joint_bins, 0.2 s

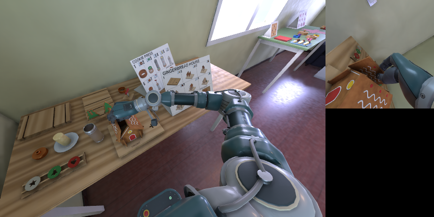R joints 65 52 -79 111 121 -24 -71, 492 33 163, 32 53 -79, -7 84 54, 1, tips 12 42 124, 18 58 126, 3 60 128, -10 40 66, -21 39 59. Torso joints 741. Base. Head -26 49. Camera 124 -38 600, 59 -29 -75, -44 -90 0

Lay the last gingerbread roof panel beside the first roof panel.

127 128 128 128 128 128 127 0 128 128 128 128 128 128 128 128 128 128 128 128 128 128 128 128 128 128 128 128 128
